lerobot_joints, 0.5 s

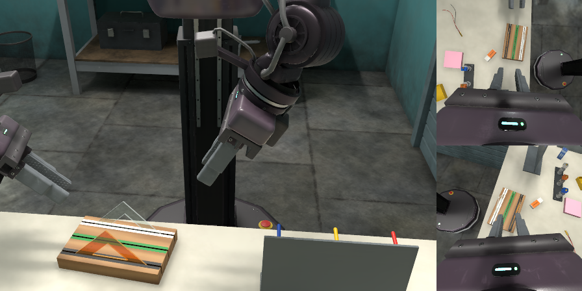R joints 82 44 -88 60 -71 39 5, 595 -210 130, -1 70 -72, 97 18 16, 26. L joints 99 7 -105 40 -72 43 32, 639 8 198, -8 -49 -87, -99 15 0, 26. Torso joints 713. Camera 1145 12 548, -85 1 -53, 1 100 0
{"right_j1.pos": 82.4, "right_j2.pos": 44.1, "right_j3.pos": -87.6, "right_j4.pos": 59.8, "right_j5.pos": -71.4, "right_j6.pos": 39.1, "right_j7.pos": 5.4, "right_grip.pos": 24, "left_j1.pos": 99.0, "left_j2.pos": 6.6, "left_j3.pos": -105.2, "left_j4.pos": 40.1, "left_j5.pos": -71.5, "left_j6.pos": 43.1, "left_j7.pos": 32.0, "left_grip.pos": 23, "t1.pos": 713.2}

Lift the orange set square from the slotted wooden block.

{"right_j1.pos": 81.0, "right_j2.pos": 43.0, "right_j3.pos": -84.4, "right_j4.pos": 64.3, "right_j5.pos": -70.8, "right_j6.pos": 23.0, "right_j7.pos": 27.6, "right_grip.pos": 24, "left_j1.pos": 99.0, "left_j2.pos": 6.6, "left_j3.pos": -105.2, "left_j4.pos": 40.1, "left_j5.pos": -71.6, "left_j6.pos": 43.0, "left_j7.pos": 32.0, "left_grip.pos": 23, "t1.pos": 713.2}
